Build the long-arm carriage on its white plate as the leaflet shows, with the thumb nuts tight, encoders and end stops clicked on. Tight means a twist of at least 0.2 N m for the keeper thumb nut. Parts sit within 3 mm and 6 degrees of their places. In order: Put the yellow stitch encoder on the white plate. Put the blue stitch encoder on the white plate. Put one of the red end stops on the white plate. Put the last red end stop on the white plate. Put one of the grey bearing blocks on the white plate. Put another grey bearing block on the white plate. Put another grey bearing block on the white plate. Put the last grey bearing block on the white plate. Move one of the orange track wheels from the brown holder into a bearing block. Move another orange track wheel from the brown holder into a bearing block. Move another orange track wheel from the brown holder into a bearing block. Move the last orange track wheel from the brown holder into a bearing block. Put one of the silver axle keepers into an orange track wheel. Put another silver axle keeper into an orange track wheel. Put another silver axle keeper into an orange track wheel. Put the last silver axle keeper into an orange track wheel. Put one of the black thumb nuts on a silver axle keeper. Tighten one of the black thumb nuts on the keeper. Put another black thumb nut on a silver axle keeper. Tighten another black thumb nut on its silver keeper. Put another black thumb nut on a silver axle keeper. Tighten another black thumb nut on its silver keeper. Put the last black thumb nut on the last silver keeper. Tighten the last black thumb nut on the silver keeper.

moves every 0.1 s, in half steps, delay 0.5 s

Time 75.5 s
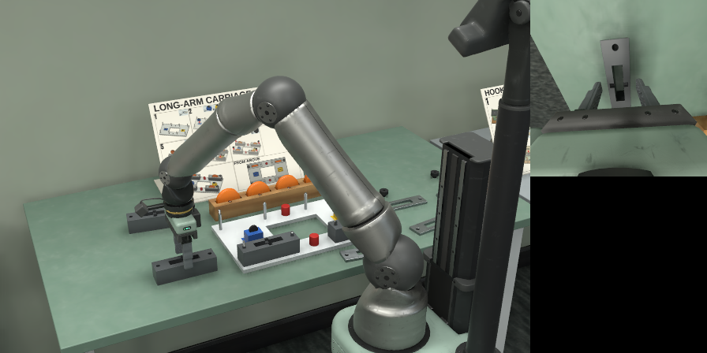C526 R446728601500600500461500592062e504612559

hold
R500500500500500500460
R500500500500500500460
R500500500500500500460
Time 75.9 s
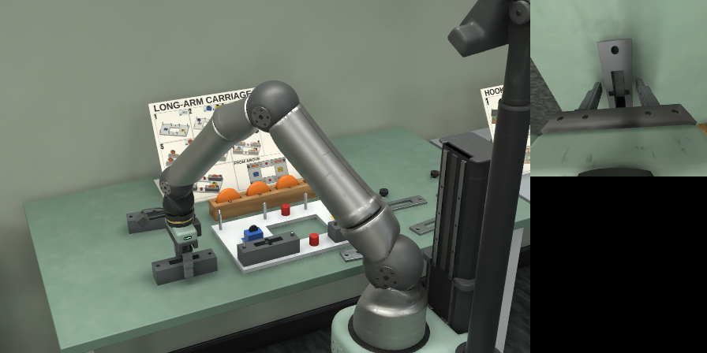C526 R446732601500600500461500592062e501614560

R500500500500500500490
R500500500500500500490
R500500500500500500490
hold
hold
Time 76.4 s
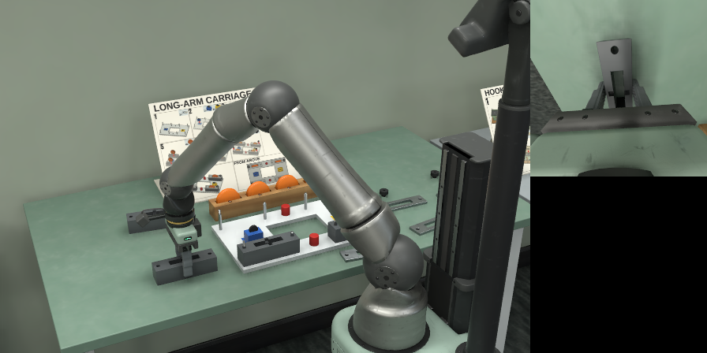C526 R446732601500600500461500592041e501614561

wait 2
R506470511
R516440526
R531434547
R541446564500498500500
R547456572
R548462575
R549470577
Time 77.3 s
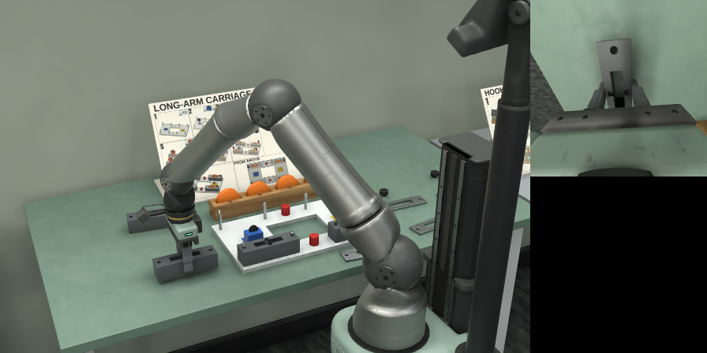C526 R447728602500600500461500592042e502613560

R551472578
R551476578e523502535
R551480578500498500500
R552486581
